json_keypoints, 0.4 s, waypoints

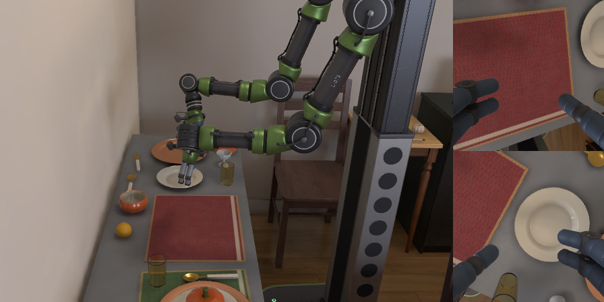R 524 -255 946, 20 6 -98, 53 -84 6, 61, tips 0 -40 140, 12 38 140, -12 38 140. L 529 -15 951, 8 -27 -96, -31 -92 23, 62, tips 0 41 141, 12 -39 140, -12 -39 140. Base. Camera 579 1471 1768, -11 -89 -44, -99 10 4
{"right": {"points": [500.2, -261.5, 1063.2, 502.8, -220.7, 943.3, 546.0, -289.1, 948.3], "thumb": [0.0, -40.2, 139.8], "index": [11.5, 37.9, 139.7], "middle": [-11.5, 37.9, 139.7]}, "left": {"points": [519.2, 17.0, 1065.6, 516.3, -53.3, 960.1, 542.0, 22.4, 941.0], "thumb": [0.0, 40.7, 140.5], "index": [11.5, -38.6, 140.4], "middle": [-11.5, -38.6, 140.4]}, "base": [0.0, 0.0, 0.000]}

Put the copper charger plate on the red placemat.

{"right": {"points": [499.6, -280.4, 1065.4, 504.5, -242.4, 949.1, 515.6, -289.3, 944.4], "thumb": [0.0, -22.7, 129.4], "index": [11.5, 20.7, 130.0], "middle": [-11.5, 20.7, 130.0]}, "left": {"points": [539.0, -6.5, 1061.1, 528.6, -63.8, 953.4, 536.8, -17.8, 939.2], "thumb": [0.0, 22.1, 129.3], "index": [11.5, -21.1, 130.9], "middle": [-11.5, -21.1, 130.9]}}
